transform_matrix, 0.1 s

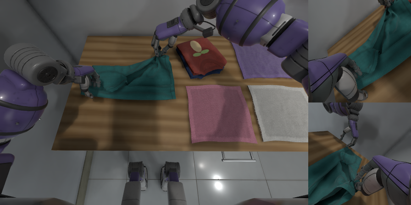R 552 -27 876, 0 17 -98, 0 98 17, 0, tips 18 45 122, 24 58 126, 4 53 124, -13 50 122. L 399 235 836, -20 2 -98, -97 10 20, 42, tips 14 -19 124, 21 -75 125, 4 -75 125, -12 -76 122. Base. Head 0 66. Camera 155 0 1262, 41 0 -91, 0 -100 0
right matrix: -1.000 -0.003 0.000 0.552 -0.003 0.985 0.173 -0.027 -0.001 0.173 -0.985 0.876; gripper: 0.000; thumb: 0.018 0.045 0.122; index: 0.024 0.058 0.126; middle: 0.004 0.053 0.124; ring: -0.013 0.050 0.122
left matrix: -0.104 -0.974 -0.203 0.399 -0.995 0.102 0.020 0.235 0.002 0.204 -0.979 0.836; gripper: 0.042; thumb: 0.014 -0.019 0.124; index: 0.021 -0.075 0.125; middle: 0.004 -0.075 0.125; ring: -0.012 -0.076 0.122
base: 0.000 0.000 0.000
head: 0.001 1.150

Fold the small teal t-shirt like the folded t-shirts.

right matrix: -1.000 -0.004 0.001 0.559 -0.004 0.985 0.172 -0.027 -0.002 0.172 -0.985 0.870; thumb: 0.019 0.068 0.111; index: 0.020 0.040 0.118; middle: 0.004 0.048 0.121
left thumb: 0.015 -0.019 0.124
